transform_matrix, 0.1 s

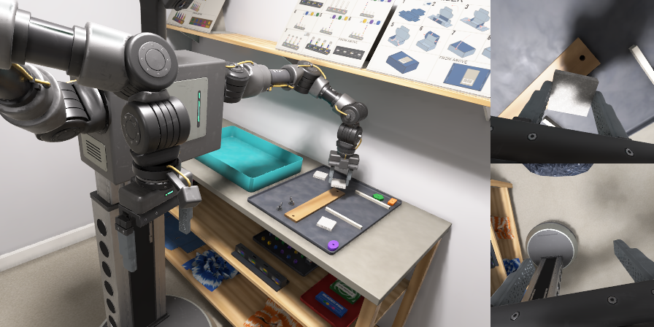R 420 -260 349, 0 0 -100, 13 -99 0, 110. L 320 677 82, 0 1 -100, 87 49 1, 55. Base. Camera 805 -529 733, -56 70 -44, 75 66 9
right matrix: 0.991 0.131 0.003 0.420 0.131 -0.991 0.000 -0.260 0.003 0.000 -1.000 0.349; gripper: 0.110
left matrix: -0.486 0.874 0.004 0.320 0.874 0.486 0.012 0.677 0.008 0.009 -1.000 0.082; gripper: 0.055
base: 0.000 0.000 0.000

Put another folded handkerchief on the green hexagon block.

right matrix: 0.991 0.131 0.003 0.421 0.131 -0.991 0.000 -0.260 0.003 0.000 -1.000 0.348
left matrix: -0.560 0.828 0.000 0.261 0.828 0.560 0.004 0.657 0.003 0.002 -1.000 0.098; gripper: 0.049
